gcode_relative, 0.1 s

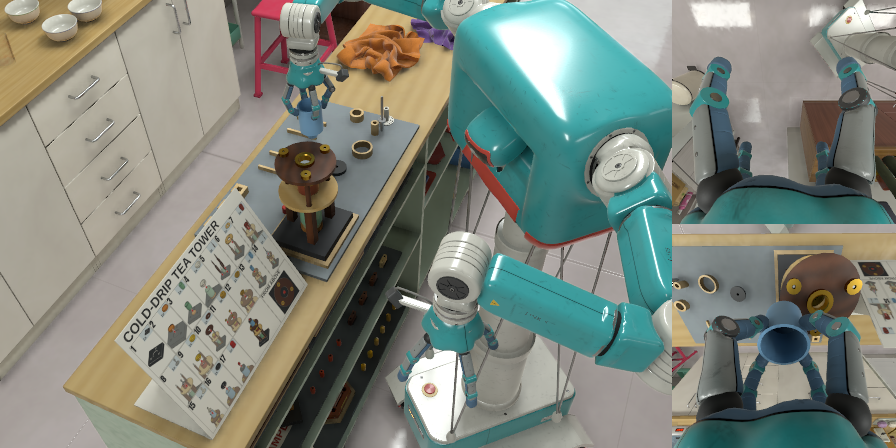R 388 -328 1155, -1 2 -100, 100 0 -1, 48, tips 0 -30 123, 30 0 122, 0 31 123, -31 0 123. L 405 398 1213, 0 0 -100, 0 -100 0, 126, tips 0 73 123, 73 0 123, 0 -73 123, -73 0 123. Base. Camera 710 884 2118, -20 -65 -73, -94 34 -5

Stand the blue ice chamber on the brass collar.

T1 G91 G1 X11.1 Y16.2 Z3.1 A0.0 B0.0 C0.0 S32.9
